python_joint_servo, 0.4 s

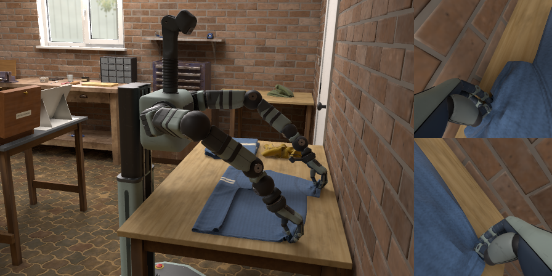R joints 109 49 36 90 21 12 -52, 578 -335 813, 1 0 -100, 100 2 1, 0, tips 14 39 101, 13 50 105, 3 46 104, -10 43 102. L joints 99 12 29 58 7 -10 -43, 682 140 813, 3 -1 -100, -91 41 -3, 0, tips 15 -40 101, 21 -49 105, 3 -47 104, -10 -44 102. Torso joints 706. Base. Camera 552 -1478 1438, -22 94 -26, 97 23 2
right.servo_j([1.897, 0.863, 0.629, 1.573, 0.362, 0.206, -0.905])
right.gripper.move(0.000)
right.move_thumb(0.014, 0.039, 0.101)
right.move_index(0.013, 0.050, 0.105)
right.move_middle(0.003, 0.046, 0.104)
right.move_ring(-0.010, 0.043, 0.102)
left.servo_j([1.734, 0.204, 0.501, 1.009, 0.115, -0.170, -0.751])
left.gripper.move(0.000)
left.move_thumb(0.015, -0.040, 0.101)
left.move_index(0.021, -0.049, 0.105)
left.move_middle(0.003, -0.047, 0.104)
left.move_ring(-0.010, -0.044, 0.102)
torso.move(0.706)
base.move(0.000, 0.000, 0.000)

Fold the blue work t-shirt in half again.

right.servo_j([1.886, 0.856, 0.628, 1.561, 0.359, 0.200, -0.905])
right.move_thumb(0.017, 0.061, 0.088)
right.move_index(0.017, 0.029, 0.096)
right.move_middle(0.004, 0.039, 0.101)
left.servo_j([1.723, 0.200, 0.499, 0.998, 0.117, -0.177, -0.751])
left.move_thumb(0.017, -0.061, 0.088)
left.move_index(0.016, -0.030, 0.097)
left.move_middle(0.004, -0.040, 0.101)
